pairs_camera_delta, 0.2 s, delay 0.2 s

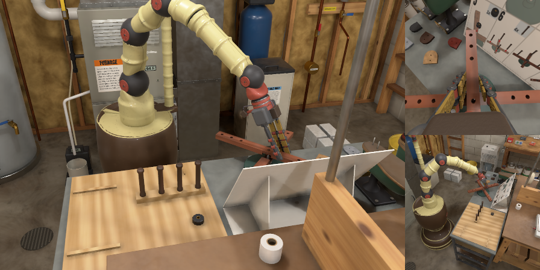R 271 58 1255, 39 89 23, -55 43 -72, 31. Base. Camera 793, 1 -85 -52

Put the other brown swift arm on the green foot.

position x=+0 y=+8 z=+5 rotation rx=+0.0 ry=-0.1 rz=+0.1 grip=-10 | base forward=+0 left=+0 turn_left=+0.0
